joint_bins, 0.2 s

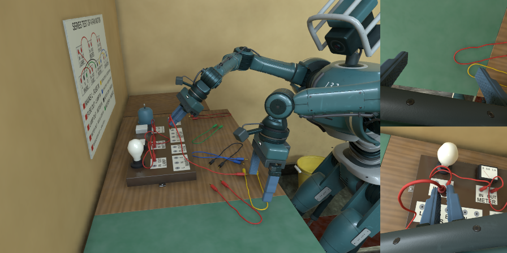R joints 109 12 -103 75 69 -66 46, 653 -24 206, 70 1 -71, 30 -91 29, 11. L joints -25 121 27 108 -69 71 -149, 444 358 174, 19 -1 -98, 0 -100 1, 110. Torso joints 320. Base. Camera 644 975 595, -5 -92 -38, -100 7 -5

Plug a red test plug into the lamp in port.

110 116 127 99 120 143 147 1 128 128 128 128 127 127 128 255 129 128 128 128
